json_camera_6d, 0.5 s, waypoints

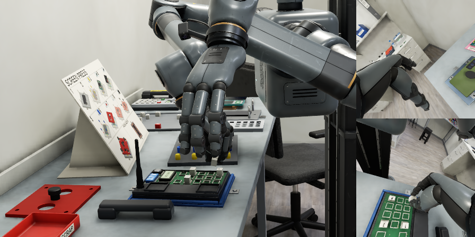R 82 89 1240, -2 91 41, 84 24 -48, 0, tips 17 35 124, 25 59 126, 6 44 69, -13 41 61. L 45 25 810, 8 98 21, 41 -22 88, 96, tips 17 13 122, 29 -106 123, 6 -107 125, -18 -107 121. Base. Camera 460, -6 -97 -23
{"right": {"position": [0.082, 0.089, 1.240], "rotation": [0.535, -0.337, 0.774, 0.844, 0.238, -0.480], "gripper": 0.000, "thumb": [0.017, 0.035, 0.124], "index": [0.025, 0.059, 0.126], "middle": [0.006, 0.044, 0.069], "ring": [-0.013, 0.041, 0.061]}, "left": {"position": [0.045, 0.025, 0.810], "rotation": [-0.907, -0.015, 0.420, 0.413, -0.219, 0.884], "gripper": 0.096, "thumb": [0.017, 0.013, 0.122], "index": [0.029, -0.106, 0.123], "middle": [0.006, -0.107, 0.125], "ring": [-0.018, -0.107, 0.121]}, "base": [0.000, 0.000, 0.000]}

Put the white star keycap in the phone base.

{"right": {"position": [0.085, 0.111, 1.241], "rotation": [0.537, -0.329, 0.777, 0.843, 0.234, -0.484], "gripper": 0.000, "thumb": [0.019, 0.041, 0.122], "index": [0.024, 0.054, 0.124], "middle": [0.006, 0.044, 0.070], "ring": [-0.013, 0.041, 0.061]}, "left": {"position": [0.045, 0.025, 0.810], "rotation": [-0.907, -0.015, 0.420, 0.413, -0.219, 0.884], "gripper": 0.096, "thumb": [0.017, 0.013, 0.122], "index": [0.029, -0.106, 0.123], "middle": [0.006, -0.107, 0.125], "ring": [-0.018, -0.107, 0.121]}, "base": [0.000, 0.000, 0.000]}
